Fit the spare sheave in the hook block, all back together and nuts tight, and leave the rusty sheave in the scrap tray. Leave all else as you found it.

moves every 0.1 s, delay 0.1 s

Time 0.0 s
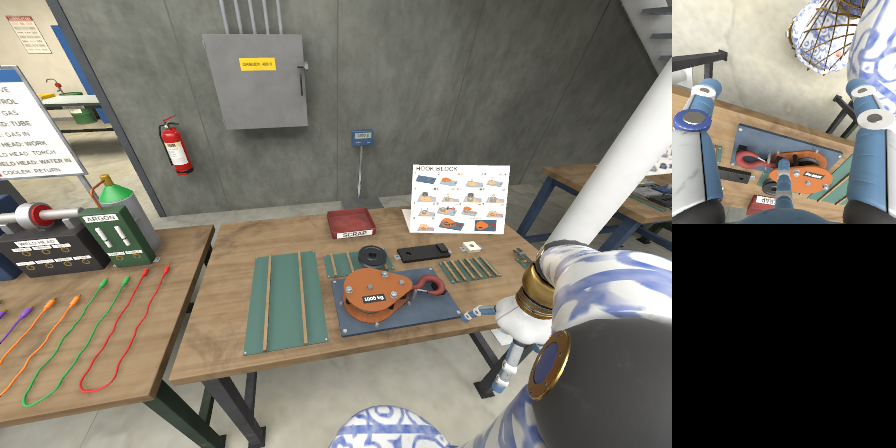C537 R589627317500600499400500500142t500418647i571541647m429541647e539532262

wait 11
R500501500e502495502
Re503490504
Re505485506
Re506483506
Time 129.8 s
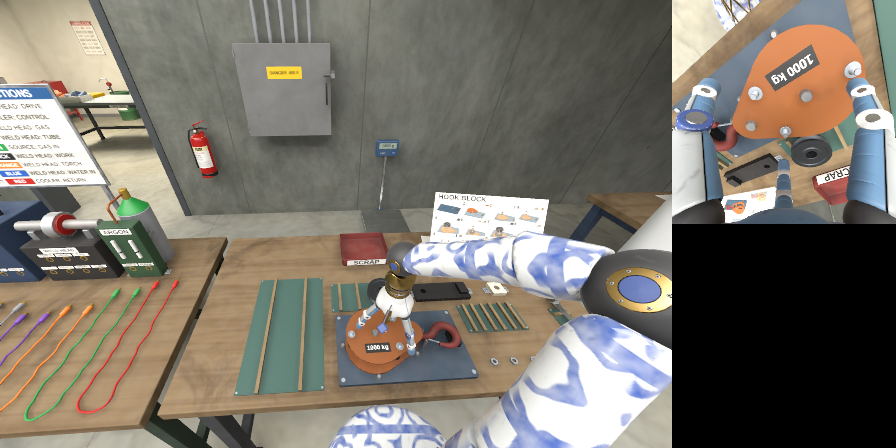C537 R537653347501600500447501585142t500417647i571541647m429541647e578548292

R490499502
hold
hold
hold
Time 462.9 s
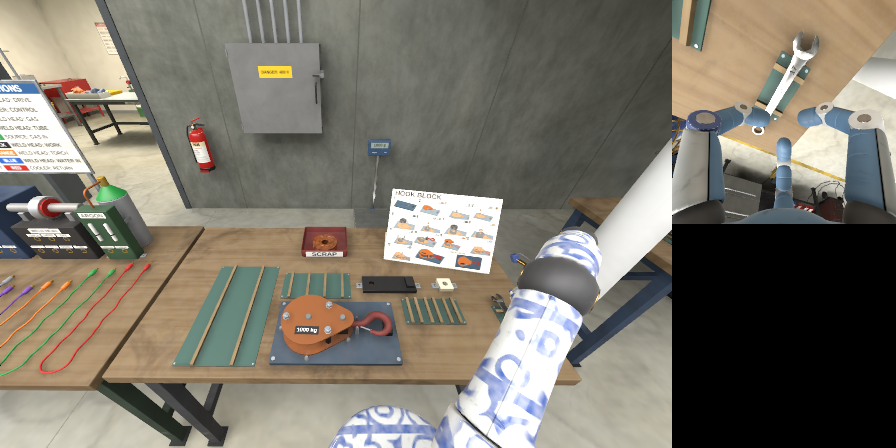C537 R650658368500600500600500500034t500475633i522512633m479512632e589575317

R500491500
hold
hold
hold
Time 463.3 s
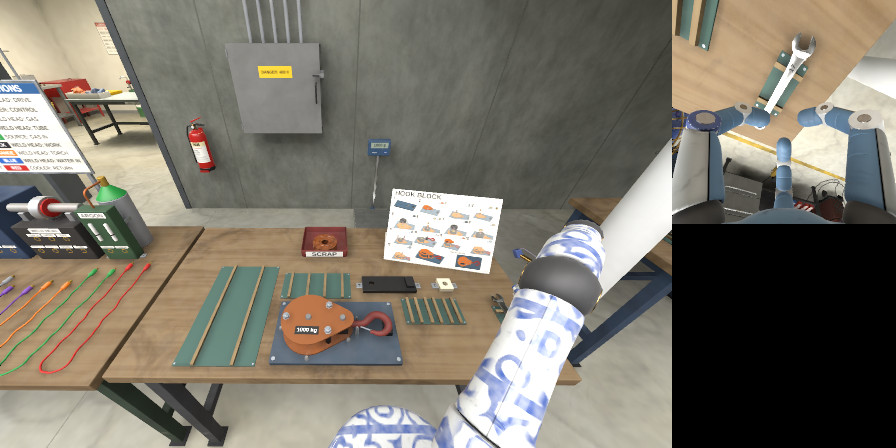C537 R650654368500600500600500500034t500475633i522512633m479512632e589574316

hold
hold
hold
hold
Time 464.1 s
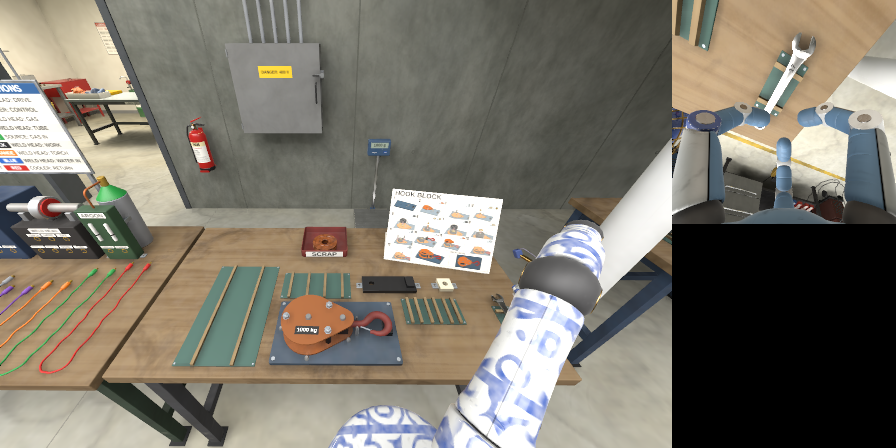C537 R650655368500600500600500500034t500475633i522512633m479512632e589575316

done
